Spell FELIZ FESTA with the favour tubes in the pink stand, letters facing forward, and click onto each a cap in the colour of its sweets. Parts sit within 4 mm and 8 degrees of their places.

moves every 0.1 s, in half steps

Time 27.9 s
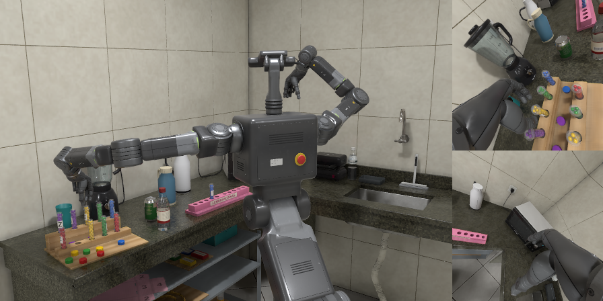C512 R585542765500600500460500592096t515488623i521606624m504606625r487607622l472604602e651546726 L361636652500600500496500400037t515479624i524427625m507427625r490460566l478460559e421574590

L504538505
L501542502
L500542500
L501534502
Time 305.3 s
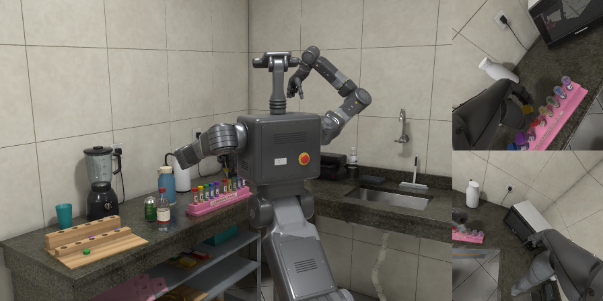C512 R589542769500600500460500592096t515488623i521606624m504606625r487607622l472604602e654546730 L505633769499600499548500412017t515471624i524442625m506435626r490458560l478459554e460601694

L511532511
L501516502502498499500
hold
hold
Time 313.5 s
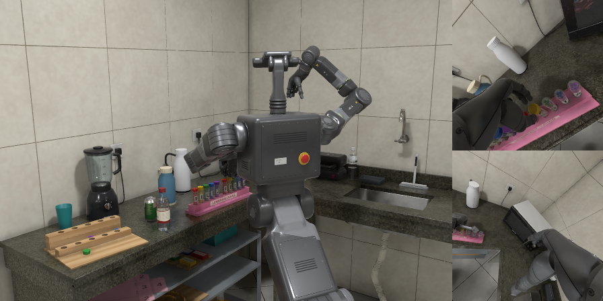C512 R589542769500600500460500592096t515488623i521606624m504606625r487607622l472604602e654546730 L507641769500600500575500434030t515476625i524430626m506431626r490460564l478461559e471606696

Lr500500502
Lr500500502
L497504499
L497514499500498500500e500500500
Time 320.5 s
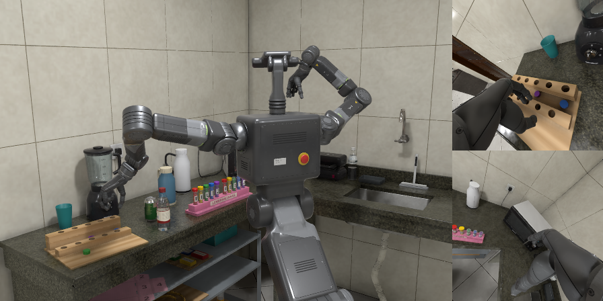C512 R589542768500600500460500592096t515488623i521606624m504606625r487607622l472604602e654546730 L388641646500600500600500510033t515477624i524429625m506429625r490459565l479461560e433549585

L442530388500484500500
L445538389498484501500
L448546398498484501500
L457558414498488501500
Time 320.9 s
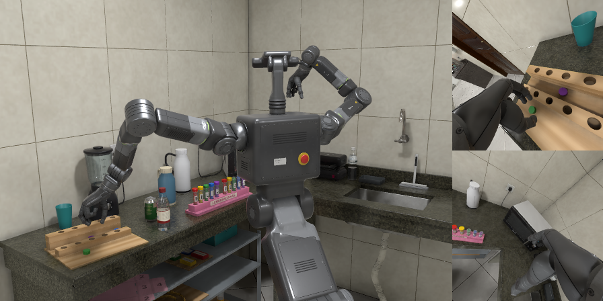C512 R589542768500600500460500592096t515488623i521606624m504606625r487607622l472604602e654546730 L377649623501600500598499520033t515477624i524429625m506429625r490459565l479461560e435545584

L468566435500490500500
L481560463
L491546482
L499524496
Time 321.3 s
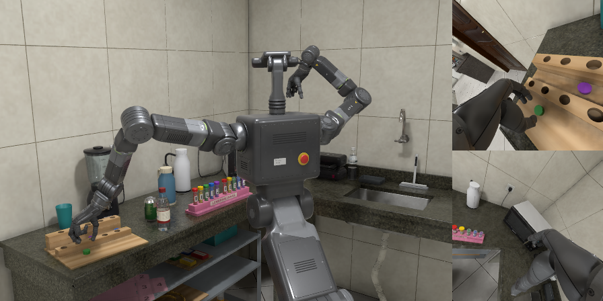C512 R589542768500600500460500592096t515488623i521606624m504606625r487607622l472604602e654546730 L372661613501600500597499525033t515477624i524429625m506429625r490459565l479461560e432551586

hold
hold
hold
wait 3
L500498506
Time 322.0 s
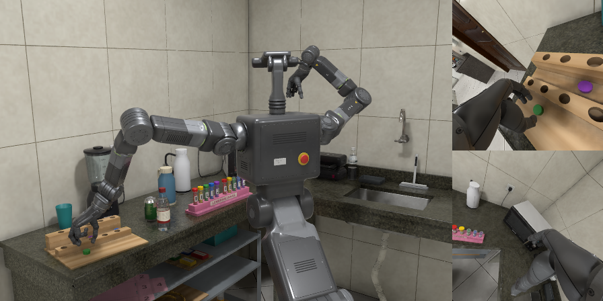C512 R589542768500600500460500592096t515488623i521606624m504606625r487607622l472604602e654546730 L372662613501600500597499525033t515477624i524429625m506429625r490459565l479461560e431552586

hold
hold
hold
L501508504499500503500
L500520504
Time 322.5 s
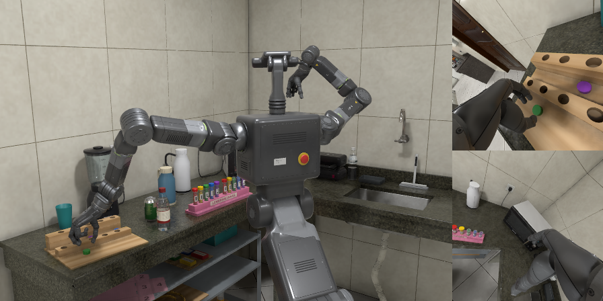C512 R589542768500600500460500592096t515488623i521606624m504606625r487607622l472604602e654546730 L372663614500600500597500525033t515477624i524429625m506429625r490459565l479461560e431553586

L498530505
L497532503
L501530502
L501524502
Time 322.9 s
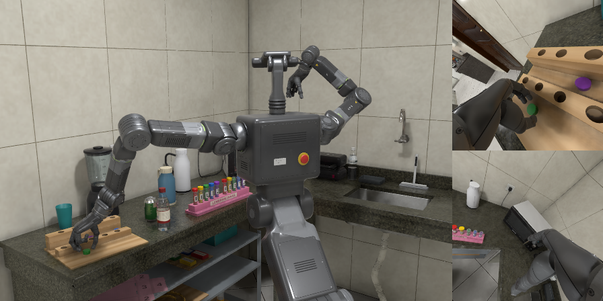C512 R589542768500600500460500592096t515488623i521606624m504606625r487607622l472604602e654546730 L372669614500600500597501525033t515477624i524429625m506429625r490459565l479461560e429558588

hold
L501504502
L501498502
hold
hold
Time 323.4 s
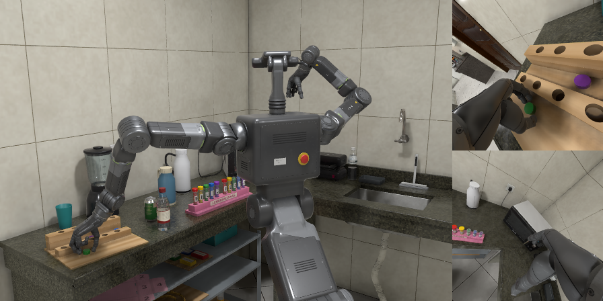C512 R589542768500600500460500592096t515488623i521606624m504606625r487607622l472604602e654546730 L372671614500600500597501525033t515477624i524429625m506429625r490459565l479461560e428559589

Lt500496501i500505500m500504501
Lm500509501
Lt500496500i500505500m500504500
Lt500494500i500505500m500505500
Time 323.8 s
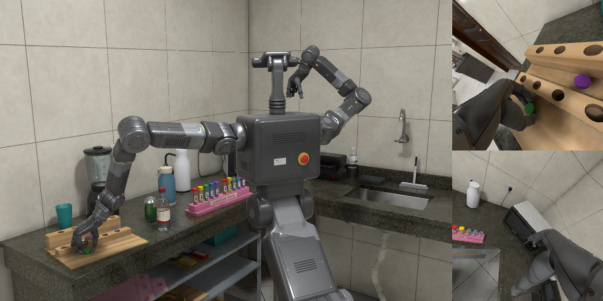C512 R589542768500600500460500592096t515488623i521606624m504606625r487607622l472604602e654546730 L372671614500600500597501525024t515474625i524434625m506434625r490459565l479461560e428559589

Lt500493499i499503500m500503499
Lt501485496i499506498m500508497r500500498l500500498
Lt502477491i498510496m500512494r500500497l501500497
Lt501481494i499508497m500510496
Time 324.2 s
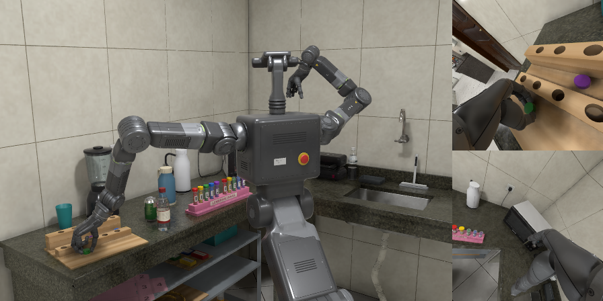C512 R589542768500600500460500592096t515488623i521606624m504606625r487607622l472604602e654546730 L372671614500600500597501525018t516470624i524437625m506436625r490459563l479461558e428559589

L501488502t501484495i499507498r500500497l501499497
L501472502t501485495r500500497
L506446509i499506498m500509496l500500498
L513422521502504499500t501486495r500500497l500500498
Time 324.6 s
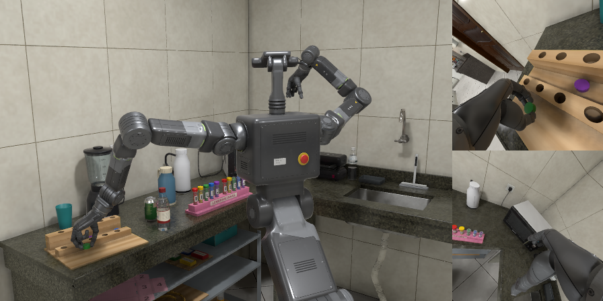C512 R589542768500600500460500592096t515488623i521606624m504606625r487607622l472604602e654546730 L372664615499600500597501525019t515470624i524437625m506436625r490459560l479460555e430556587

L522404543502508499500t501486496m500508497l500500498e532448472
L534404568499512498500t501485496r499499497l500499498
L547414589499516498500t501483495m500509497l500499498
L554428603500520500500
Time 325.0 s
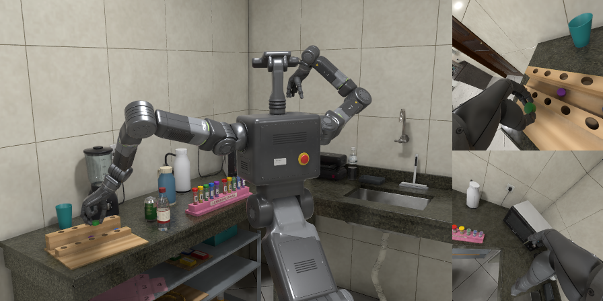C512 R589542768500600500460500592096t515488623i521606624m504606625r487607622l472604602e654546730 L380646629500600500599500516019t515470624i524437625m506436625r490459557l478459552e435546583

L557444611500520500500
L560454616500522500500r500499499l500499499
L562464617500522500500
L567470620500522500500
